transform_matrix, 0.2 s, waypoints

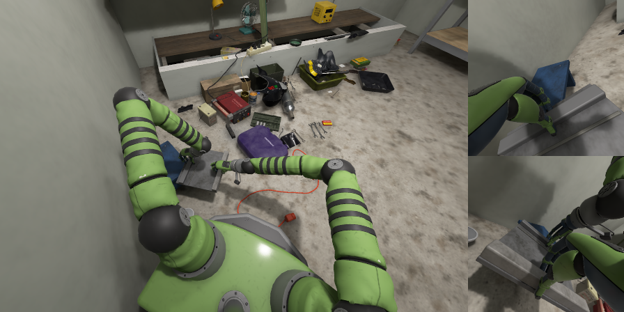R 471 328 224, 15 34 -93, -17 93 32, 27, tips 13 14 147, 22 55 143, 6 57 144. L 457 520 218, -1 6 -100, 19 -98 -6, 26, tips 16 -25 148, 26 -66 146, 8 -66 147. Camera 38 33 1129, 51 24 -82, 42 -91 0
right matrix: -0.975 -0.166 0.146 0.471 -0.108 0.933 0.344 0.328 -0.193 0.319 -0.928 0.224; gripper: 0.027; thumb: 0.013 0.014 0.147; index: 0.022 0.055 0.143; middle: 0.006 0.057 0.144
left matrix: 0.982 0.189 -0.015 0.457 0.190 -0.980 0.061 0.520 -0.003 -0.063 -0.998 0.218; gripper: 0.026; thumb: 0.016 -0.025 0.148; index: 0.026 -0.066 0.146; middle: 0.008 -0.066 0.147

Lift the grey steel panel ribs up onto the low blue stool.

right matrix: -0.980 -0.062 0.190 0.453 0.004 0.945 0.327 0.385 -0.200 0.321 -0.926 0.231; gripper: 0.012; thumb: 0.017 0.056 0.144; index: 0.019 0.035 0.133; middle: 0.006 0.045 0.138
left matrix: 0.998 0.060 -0.001 0.462 0.060 -0.997 0.046 0.563 0.002 -0.046 -0.999 0.225; gripper: 0.012; thumb: 0.017 -0.059 0.143; index: 0.020 -0.035 0.133; middle: 0.006 -0.045 0.138
